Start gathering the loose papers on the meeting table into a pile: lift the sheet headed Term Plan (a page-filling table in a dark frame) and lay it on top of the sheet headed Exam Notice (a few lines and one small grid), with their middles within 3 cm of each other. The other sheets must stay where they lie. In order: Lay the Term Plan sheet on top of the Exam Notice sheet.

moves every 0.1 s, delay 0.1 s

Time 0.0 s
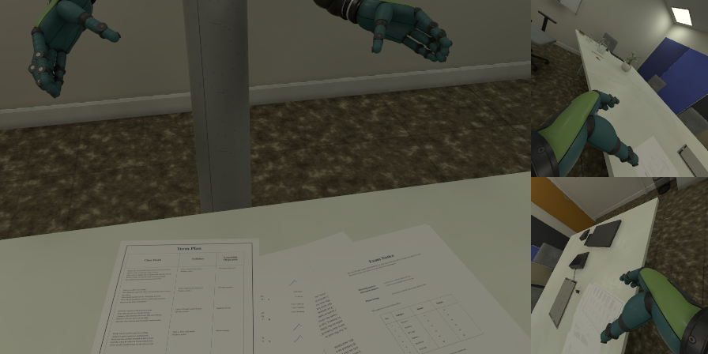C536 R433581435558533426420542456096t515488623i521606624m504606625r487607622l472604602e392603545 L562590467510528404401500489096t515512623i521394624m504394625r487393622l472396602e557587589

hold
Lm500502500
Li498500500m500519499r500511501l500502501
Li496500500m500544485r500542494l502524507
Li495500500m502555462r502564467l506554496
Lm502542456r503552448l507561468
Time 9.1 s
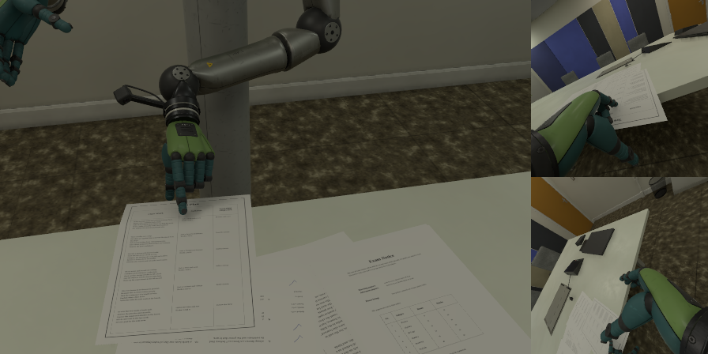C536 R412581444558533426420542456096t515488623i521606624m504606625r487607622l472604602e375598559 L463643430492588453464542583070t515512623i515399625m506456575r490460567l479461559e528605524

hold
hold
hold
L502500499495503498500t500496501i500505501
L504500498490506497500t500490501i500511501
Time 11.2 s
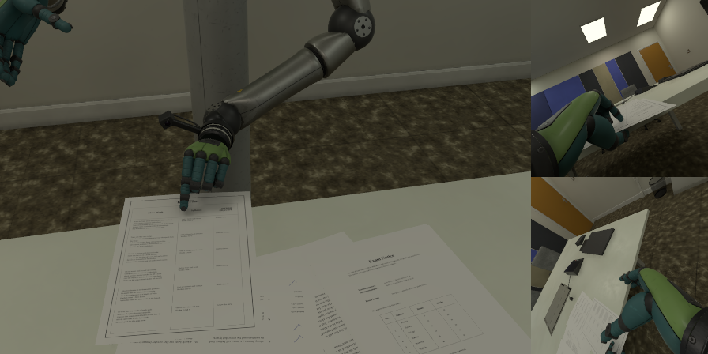C536 R412581444558533426420542456096t515488623i521606624m504606625r487607622l472604602e375598559 L468641424481561423494578563009t515472624i515438625m506457574r490460566l479460559e544601519

Lt500497499i500504499m500500499r500500499l500501500
L500498501t500498501i500503501m500500501r500500501l500500501
L500496502t500497501i500503501
L500494502i500503501
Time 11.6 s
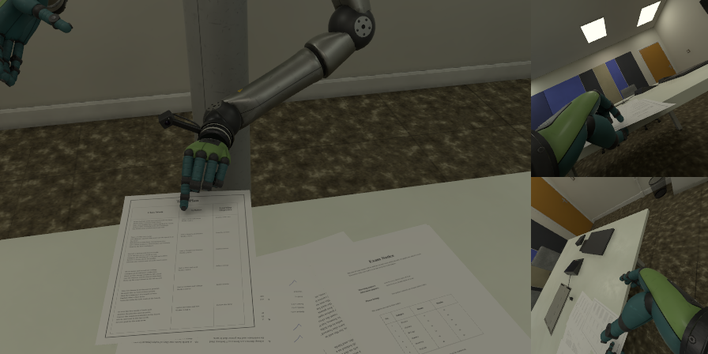C536 R412581444558533426420542456096t515488623i521606624m504606625r487607622l472604602e375598559 L468640424481561423494578563004t515468624i516442626m506457574r490460566l478461559e545601519

L500493502t500495500i501506500e504499499
Lt500494499i501507499
Lt499494500i501507499
Lt500495500i501506498
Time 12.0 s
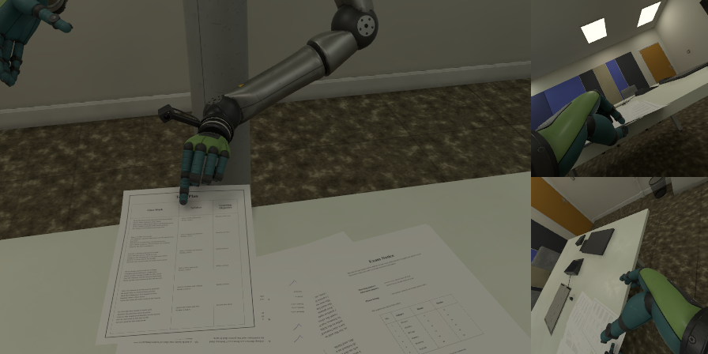C536 R412581444558533426420542456096t515488623i521606624m504606625r487607622l472604602e375598559 L468638425481561423494578563000t515462624i517448626m506457574r490460566l478461560e546601519

Lt500495500
Lt500492499
Lt500491497i501506498r500500499
Lt500488496i501508497m500500497r500500497l501500497
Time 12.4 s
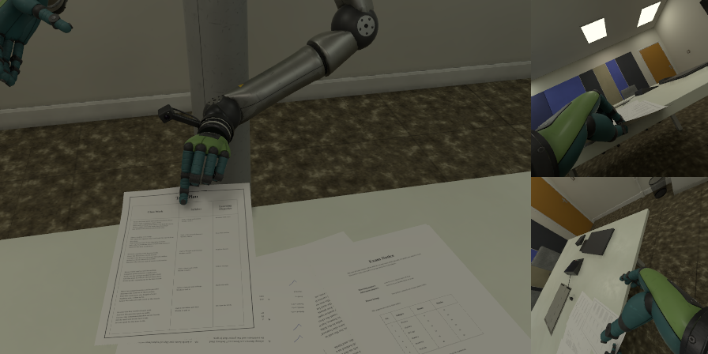C536 R412581444558533426420542456096t515488623i521606624m504606625r487607622l472604602e375598559 L468638425481561423494578563000t515462626i517450625m506457574r490460566l478461560e546601519

hold
Lm500500497r500500497
Lm500500497r500500497l500500498
L500496500m500500497l500500498
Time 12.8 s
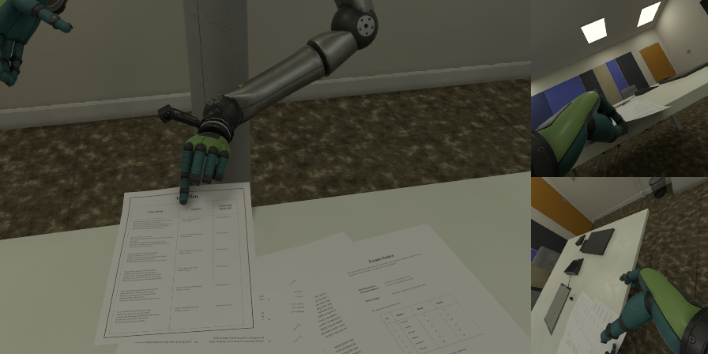C536 R412581444558533426420542456096t515488623i521606624m504606625r487607622l472604602e375598559 L468638425481561423494578563000t515463626i517451625m506456570r490460562l479461556e546601519

L500485497501499500500m500500497r500499497l500499498
L501472494503499500500m500500497l500499498
L501459489504499500500
L502451486504499500500r500499499e509494489
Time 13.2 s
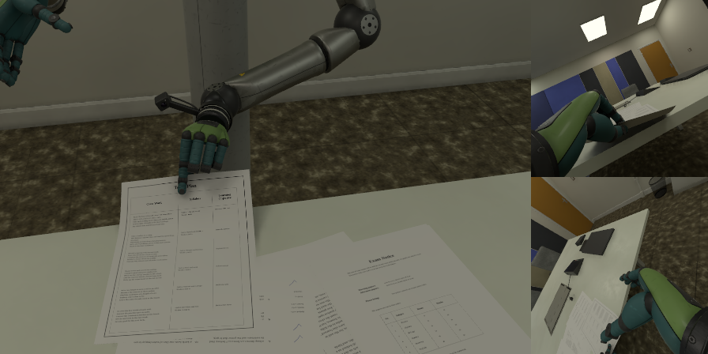C536 R412581444558533426420542456096t515488623i521606624m504606625r487607622l472604602e375598559 L468627423481563425494575565000t515463626i517451625m506456567r490459560l478460554e548600519

L502447482504499501500e507492483
L503449480505499501500e504491480
L504451479505499500500e502490477
L505451477504499500500e501488473
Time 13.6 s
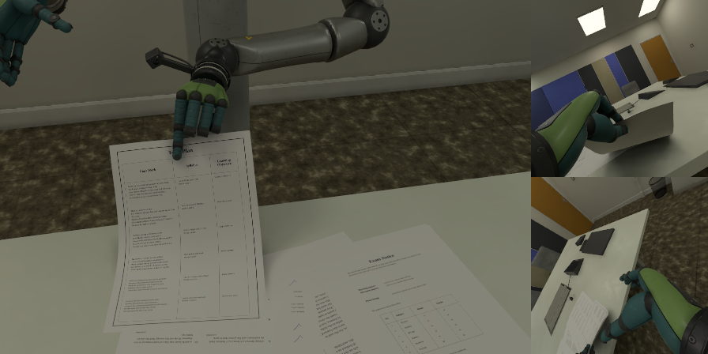C536 R412581444558533426420542456096t515488623i521606624m504606625r487607622l472604602e375598559 L470605414482568429492571570000t515463626i517451625m506456566r490458559l478460554e550596510

L507452474504499500500e501485471
L509453472504499501500e500483469
L512454470505499501500e501480468
L513459470505499500500e502479470
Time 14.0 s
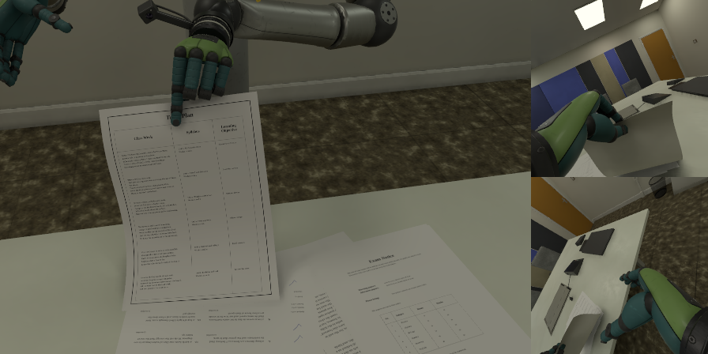C536 R412581444558533426420542456096t515488623i521606624m504606625r487607622l472604602e375598559 L473587404482572433490567574000t515463626i517451625m506456566r490458559l478460554e551591500

L515465471504499500500e503479474
L516473474503499501500e505482480
L515482480502499501500
L512488486502500500500
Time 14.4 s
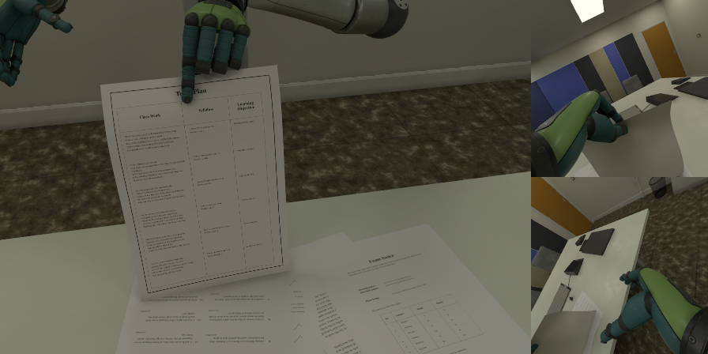C536 R412581444558533426420542456096t515488623i521606624m504606625r487607622l472604602e375598559 L480573392483575437489562577000t515463626i517451625m506456566r490458559l478460554e553581488

L506494493501500500500
hold
L500501500
hold
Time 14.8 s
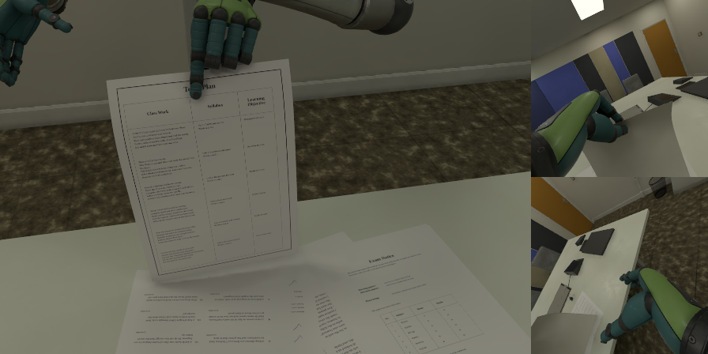C536 R412581444558533426420542456096t515488623i521606624m504606625r487607622l472604602e375598559 L482571390483576437489562578000t515463626i517451625m506456566r490458559l478460554e553580487

hold
hold
hold
hold
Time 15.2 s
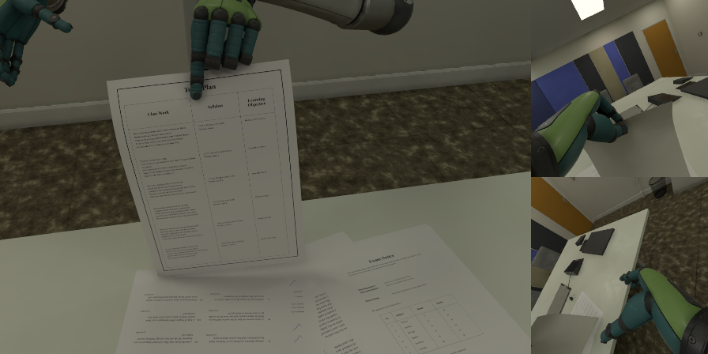C536 R412581444558533426420542456096t515488623i521606624m504606625r487607622l472604602e375598559 L482571390483576437489562578000t515463626i517451625m506456566r490458559l478460554e553580487

hold
hold
hold
hold
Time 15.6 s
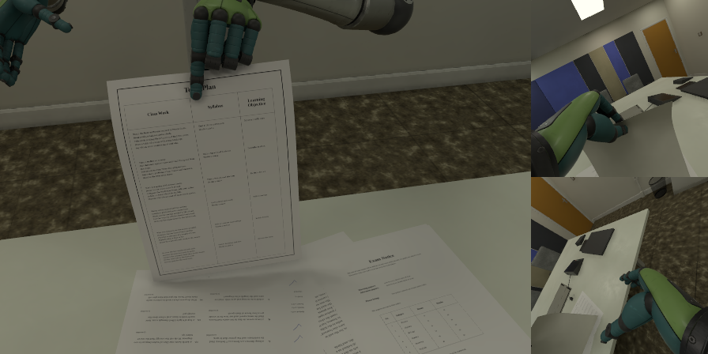C536 R412581444558533426420542456096t515488623i521606624m504606625r487607622l472604602e375598559 L482571390483576437489562578000t515463626i517451625m506456566r490458559l478460554e553580487

L502500499
L511499495500499500500
L522499489500498500500
L533499482500497500500
L540498477499496501500e520490501
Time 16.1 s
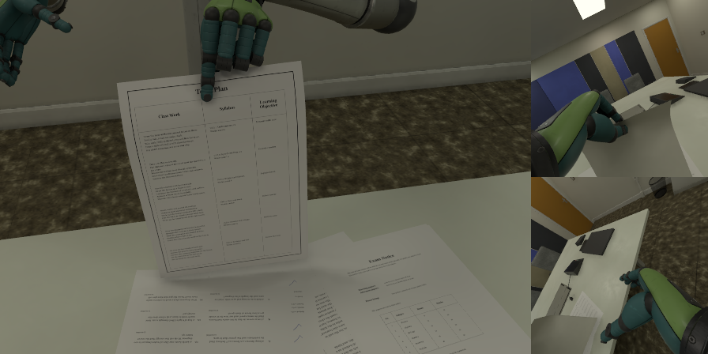C536 R412581444558533426420542456096t515488623i521606624m504606625r487607622l472604602e375598559 L488571387484576437487562578000t515463626i517451625m506456566r490458559l478460554e557579488

L545498474499496501500e522488501
L546498475499496501500e519489501
L546499474499496500500e516490501
L544500474499496500500e513490500
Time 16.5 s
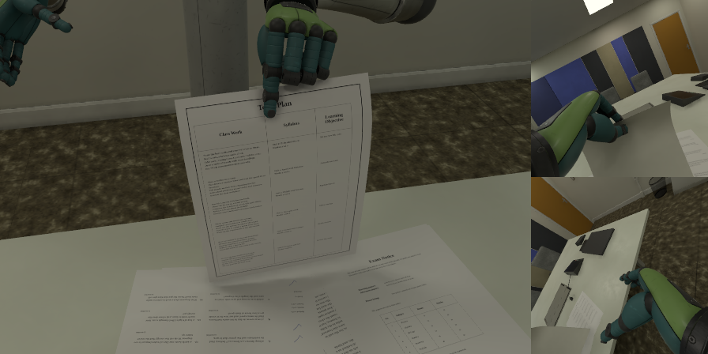C536 R412581444558533426420542456096t515488623i521606624m504606625r487607622l472604602e375598559 L508571376487575435482563576000t515463626i517451625m506456566r490458559l478460554e566574488

L544500475499496501500e511490499
L545501475499495501500e510490499
L545502476499495500500
L546502475499496500500
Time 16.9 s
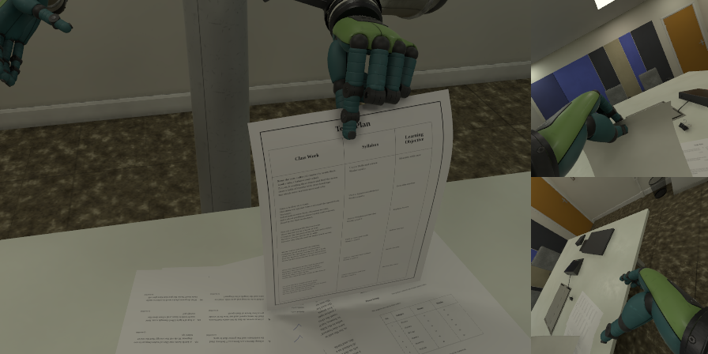C536 R412581444558533426420542456096t515488623i521606624m504606625r487607622l472604602e375598559 L525571367490574434477563574000t515463626i517451625m506456566r490458559l478460554e569570488

L546503477499496501500
L545504479499496501500
L541504482499497500500
L537505485499497500500e505490496
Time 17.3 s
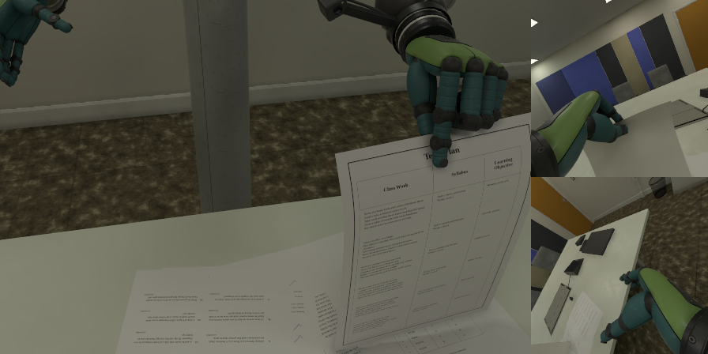C536 R412581444558533426420542456096t515488623i521606624m504606625r487607622l472604602e375598559 L548572356493573432472564572000t515463626i517451625m506456566r490458559l478460554e572566486

L529504490
L521505496
L508513506
L498523516
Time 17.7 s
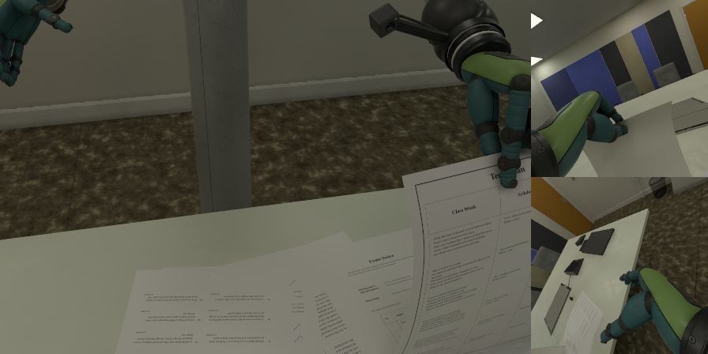C536 R412581444558533426420542456096t515488623i521606624m504606625r487607622l472604602e375598559 L559575353495573431471565571000t515463626i517451625m506456566r490458559l478460554e574564486

L490525526
L488522532
L488521534
L488524534
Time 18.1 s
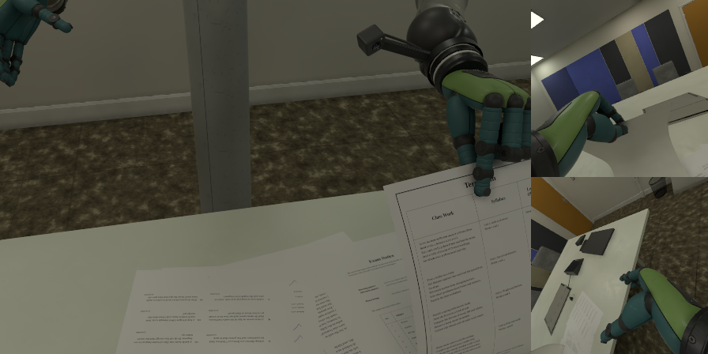C536 R412581444558533426420542456096t515488623i521606624m504606625r487607622l472604602e375598559 L555585364495573431471565570000t515463626i517451625m506456566r490458559l478460554e576574497

L488527533
L490529529e501517526
L491531526e498516524
L492532524
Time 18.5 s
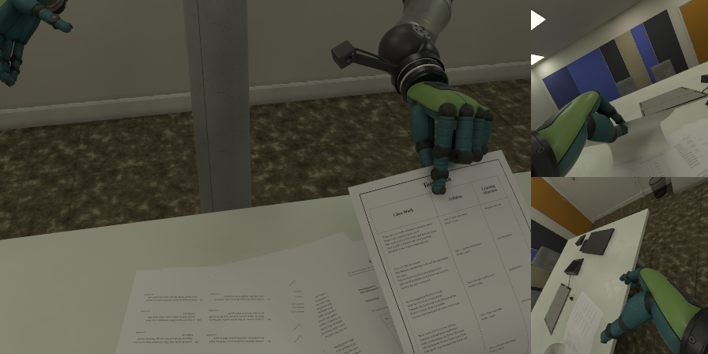C536 R412581444558533426420542456096t515488623i521606624m504606625r487607622l472604602e375598559 L550597378495573431471565571000t515463626i517451625m506456566r490458559l478460554e576582509

L491533522
L492535520
L493537519
L494536518
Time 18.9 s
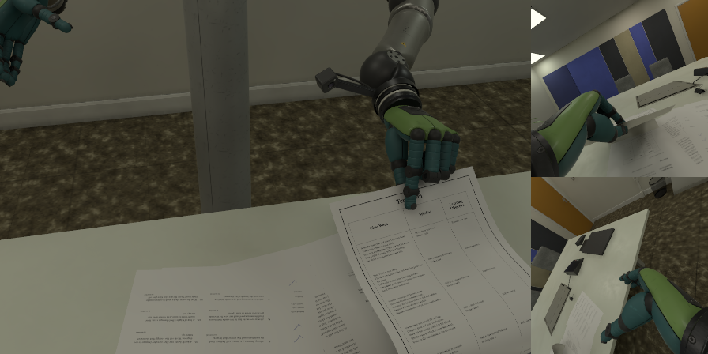C536 R412581444558533426420542456096t515488623i521606624m504606625r487607622l472604602e375598559 L546611387495573432471564571000t515463626i517451625m506456566r490458559l478460554e570591519

L494536518
L493536517e479516519
L495531513
L497524509
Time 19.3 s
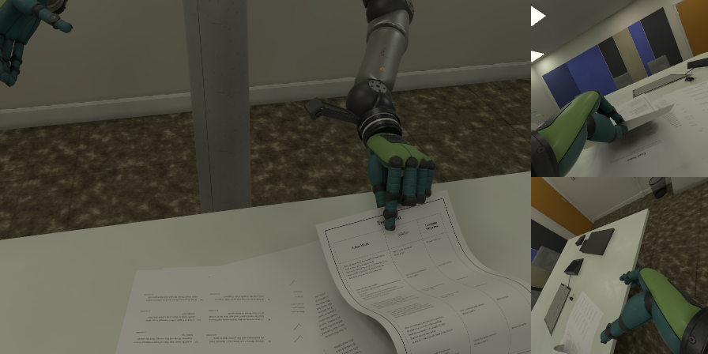C536 R412581444558533426420542456096t515488623i521606624m504606625r487607622l472604602e375598559 L544627395495573432471564571000t515463626i517451625m506456566r490458559l478460554e561597527

L497517508
L497510506
hold
hold
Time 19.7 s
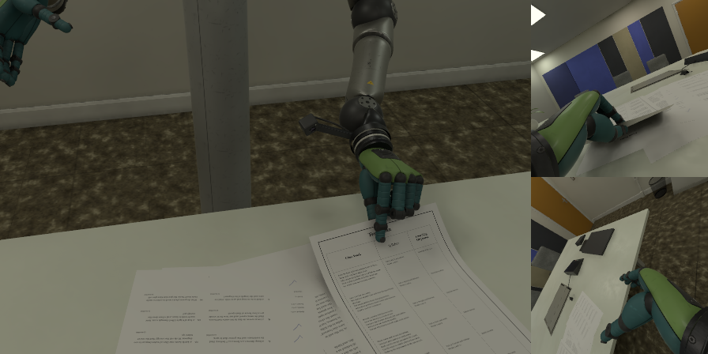C536 R412581444558533426420542456096t515488623i521606624m504606625r487607622l472604602e375598559 L543633398495573432471564571000t515463626i517451625m506456566r490458559l478460554e556600530

hold
hold
L500498500t501488497i501507498
L500497500t500497499i500497501m500500502r500500501l501500501
L500497501t500514500i498480502m500500505r500502503l500500502
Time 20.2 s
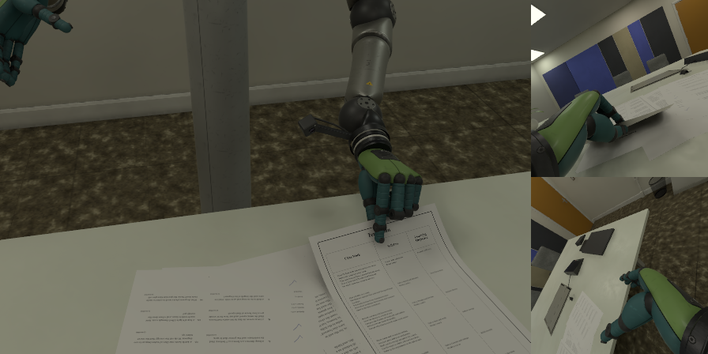C536 R412581444558533426420542456096t515488623i521606624m504606625r487607622l472604602e375598559 L543633398495573432470564571000t515463626i517451625m506456566r490458559l478460554e557600529

L499498504t500526499i498467501m500500506r500502504l501502504
L496499510t500526499i498474500m500500506r500502504
L494498517i499483498m500500502r500500502l501501503
L491498527m500500502r500500502l500500502
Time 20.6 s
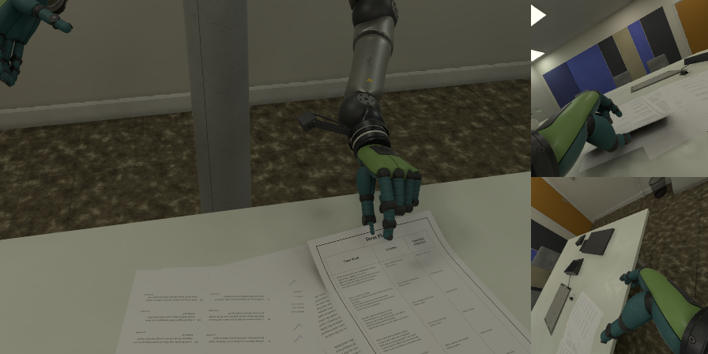C536 R412581444558533426420542456096t515488623i521606624m504606625r487607622l472604602e375598559 L542632400495573432471564571028t515483625i515423627m506457572r490460563l479461557e558600531

L489495534i500497499e506500531
L491489539r500500502e512496534
L496482540e518492535
L503473538
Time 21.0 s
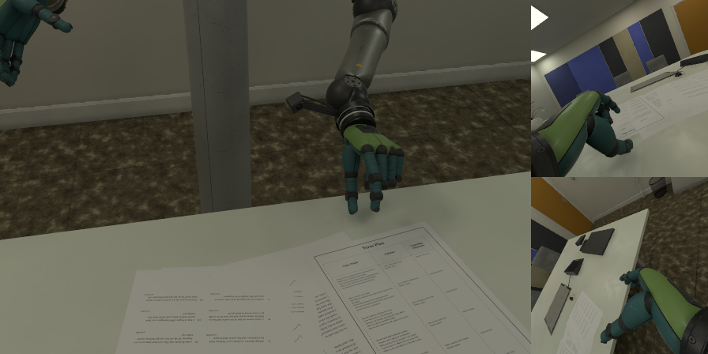C536 R412581444558533426420542456096t515488623i521606624m504606625r487607622l472604602e375598559 L538628416495573432470564571038t515490624i515417625m506457574r490460566l479461559e562598548

L509467533
L513466525
L515469518e530479512
L512475512
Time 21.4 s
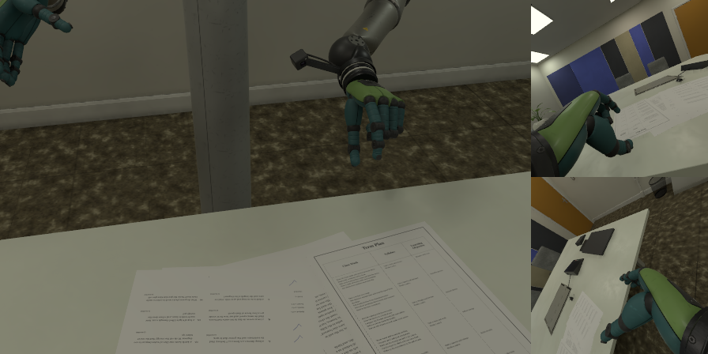C536 R412581444558533426420542456096t515488623i521606624m504606625r487607622l472604602e375598559 L541616428495573432470564571038t515490624i515417625m506457574r490460566l479461559e571593556

L509483507
L504492503
hold
hold
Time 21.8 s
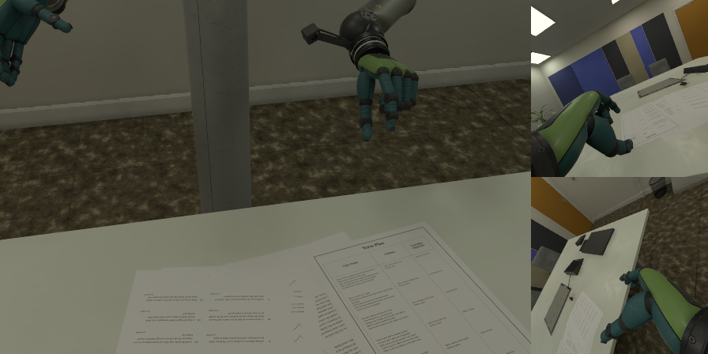C536 R412581444558533426420542456096t515488623i521606624m504606625r487607622l472604602e375598559 L545608432495573432471564571038t515490624i515417625m506457574r490460566l479461559e579587558

hold
hold
hold
hold
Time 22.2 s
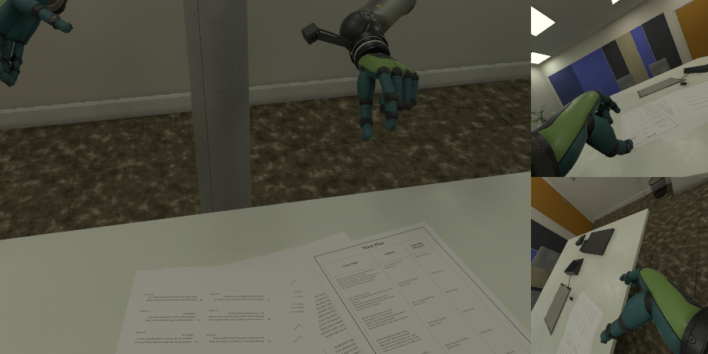C536 R412581444558533426420542456096t515488623i521606624m504606625r487607622l472604602e375598559 L545608432495573432471564571038t515490624i515417625m506457574r490460566l479461559e578587558

hold
hold
hold
hold
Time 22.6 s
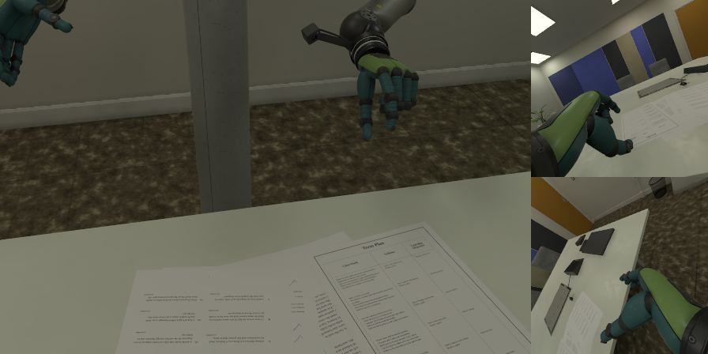C536 R412581444558533426420542456096t515488623i521606624m504606625r487607622l472604602e375598559 L545608432495573432471564571038t515490624i515417625m506457574r490460566l479461559e578587558

done
